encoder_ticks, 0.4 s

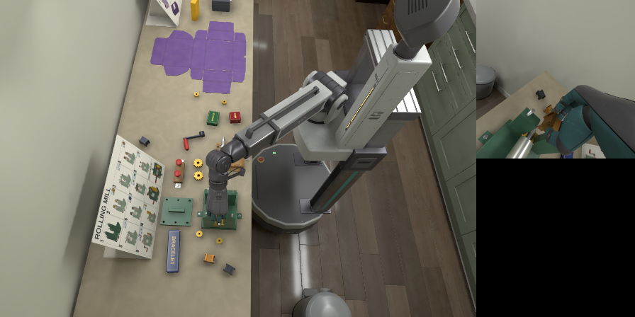R joints -40 97 108 28 -73 -54, 485 485 194, 2 -1 -100, -2 100 -1, 22, tips 15 30 121, 21 68 123, 4 67 123, -12 66 119, -27 65 108. Torso joints 704. Base. Camera 506 878 1370, -7 -47 -88, -100 3 6
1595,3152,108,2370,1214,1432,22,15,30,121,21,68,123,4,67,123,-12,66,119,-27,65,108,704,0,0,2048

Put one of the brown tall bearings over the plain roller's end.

1596,3125,105,2374,1237,1418,7,16,48,114,21,57,120,4,58,120,-12,65,118,-27,65,108,704,0,0,2048
